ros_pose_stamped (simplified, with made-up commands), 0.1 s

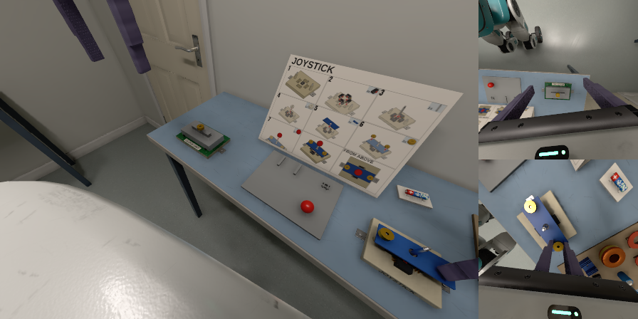R 372 -313 68, 0 0 -100, 59 -81 0, 26. L 355 415 330, 0 0 -100, 0 100 0, 128. Base. Camera 140 35 443, 59 30 -75, 45 -89 0
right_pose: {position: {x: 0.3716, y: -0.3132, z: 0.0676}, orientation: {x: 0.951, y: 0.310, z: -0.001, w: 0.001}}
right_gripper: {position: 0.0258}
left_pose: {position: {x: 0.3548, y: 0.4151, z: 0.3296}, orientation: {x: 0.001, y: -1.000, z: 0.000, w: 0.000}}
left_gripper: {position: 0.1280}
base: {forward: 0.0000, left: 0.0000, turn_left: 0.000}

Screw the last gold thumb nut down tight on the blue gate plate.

right_pose: {position: {x: 0.3716, y: -0.3132, z: 0.0646}, orientation: {x: 0.962, y: 0.272, z: -0.001, w: 0.001}}
right_gripper: {position: 0.0124}
left_pose: {position: {x: 0.3547, y: 0.4151, z: 0.3296}, orientation: {x: 0.001, y: -1.000, z: 0.000, w: 0.000}}
